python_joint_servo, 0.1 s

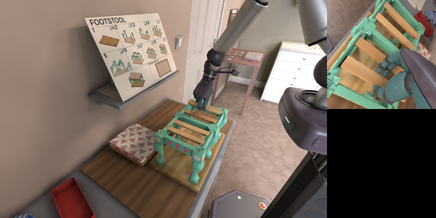R joints 23 40 0 111 -142 -36 46, 430 -103 232, -1 -28 -96, 21 94 -28, 22, tips 15 29 124, 24 66 125, 6 66 125, -10 43 56, -22 42 51. Torso joints 866. Base. Camera 375 610 659, 30 -78 -55, -93 -36 1
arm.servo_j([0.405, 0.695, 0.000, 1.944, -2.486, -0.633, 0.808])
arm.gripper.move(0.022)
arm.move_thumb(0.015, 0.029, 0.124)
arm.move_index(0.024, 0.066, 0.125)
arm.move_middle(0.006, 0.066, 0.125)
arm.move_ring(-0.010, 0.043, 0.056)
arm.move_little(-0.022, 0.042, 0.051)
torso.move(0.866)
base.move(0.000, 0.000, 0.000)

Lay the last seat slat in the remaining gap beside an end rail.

arm.servo_j([0.414, 0.719, 0.006, 1.940, -2.476, -0.616, 0.789])
arm.gripper.move(0.007)
arm.move_thumb(0.016, 0.036, 0.122)
arm.move_index(0.023, 0.062, 0.124)
arm.move_middle(0.006, 0.063, 0.124)
arm.move_little(-0.021, 0.041, 0.051)
